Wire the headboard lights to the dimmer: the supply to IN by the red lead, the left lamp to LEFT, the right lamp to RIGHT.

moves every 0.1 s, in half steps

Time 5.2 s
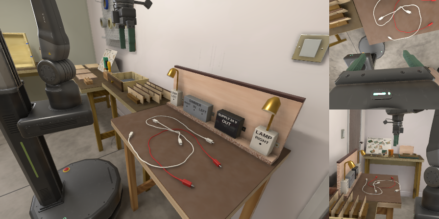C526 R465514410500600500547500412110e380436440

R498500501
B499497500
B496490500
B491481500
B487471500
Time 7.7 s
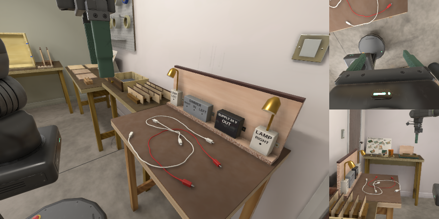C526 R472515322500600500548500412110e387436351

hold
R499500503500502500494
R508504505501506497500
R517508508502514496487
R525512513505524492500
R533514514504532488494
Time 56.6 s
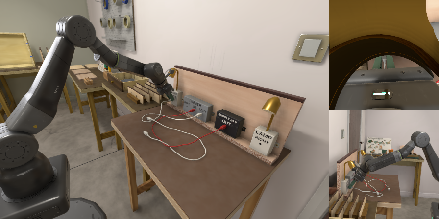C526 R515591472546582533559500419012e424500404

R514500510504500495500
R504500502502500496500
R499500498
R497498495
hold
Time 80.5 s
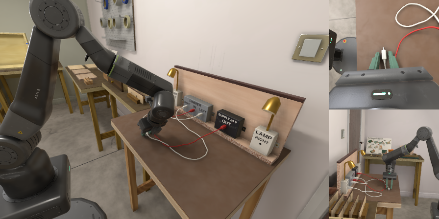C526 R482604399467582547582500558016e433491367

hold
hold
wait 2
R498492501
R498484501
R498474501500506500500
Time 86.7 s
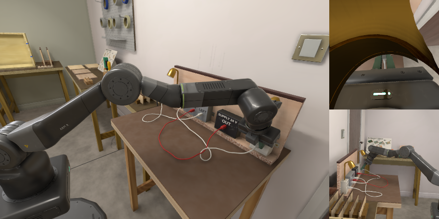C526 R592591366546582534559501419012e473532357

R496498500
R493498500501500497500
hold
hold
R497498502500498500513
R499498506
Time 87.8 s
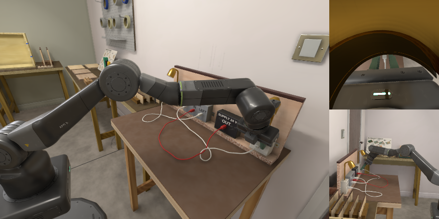C526 R591590366547582534558500419025e471528357

R471474481
R467464478
R463458476500500500540
R462452474500500500540
R462448474500500500540
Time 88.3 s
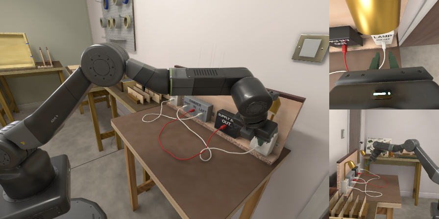C526 R582580360547581534558500419025e463516354

R462446474500500500540
R462448474500500500540
R464452478498500501540
R468456480498500501540
R475462483500500500540
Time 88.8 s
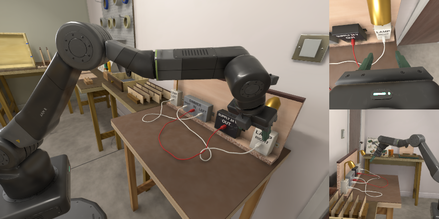C526 R573567353547582533558500419065e454506351

R480470487500500500540
R488484493500500500534
hold
hold
hold
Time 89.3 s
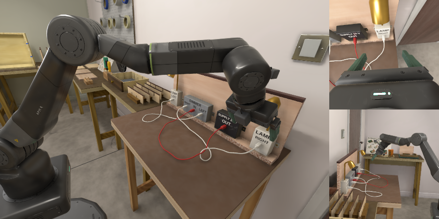C526 R571564351547582534558500419109e452504350

R497496502
hold
hold
hold
hold
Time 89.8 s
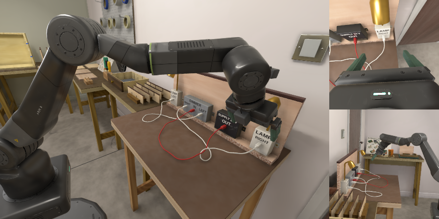C526 R571563351547582533558500419109e452504350

hold
hold
hold
hold
hold
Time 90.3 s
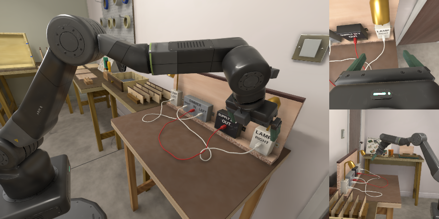C526 R571563351547582533558500419109e452504350

done
